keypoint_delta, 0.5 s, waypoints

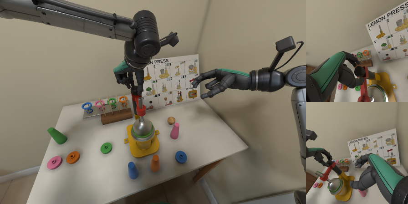R 169 231 316, -82 56 -12, -15 1 99, 53, tips 15 13 125, 23 80 125, 6 80 125, -10 40 66, -21 39 59. L -66 247 340, 1 100 1, 63 0 -77, 45, tips 15 -17 124, 24 -77 125, 6 -77 125, -10 -40 66, -21 -39 59. Base. Camera 524, 1 68 73, 100 -1 0

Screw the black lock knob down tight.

R500500500499500505500500496t500499500i500500500r500500500l501500499 L503499500523502543467500457t500500500i500500500m500500500r500500500l500500500 B500500500
